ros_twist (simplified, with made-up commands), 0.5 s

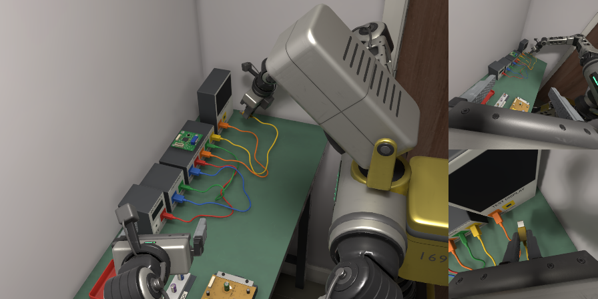R 416 -561 79, 39 -17 -91, -41 -91 0, 15. L 379 186 400, 15 -89 -43, -98 -20 8, 110. Base. Camera 102 704 1071, 23 -72 -66, -97 -26 -6

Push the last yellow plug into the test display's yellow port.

right_twist: {linear: {x: 0.079, y: -0.013, z: -0.053}, angular: {x: 0.02, y: 0.00, z: 0.54}}
right_gripper: {position: 0.000}
left_twist: {linear: {x: 0.000, y: 0.000, z: 0.000}, angular: {x: 0.00, y: 0.00, z: 0.00}}
left_gripper: {position: 0.110}
cmd_vel: {linear: {x: 0.000, y: 0.000}, angular: {z: 0.000}}
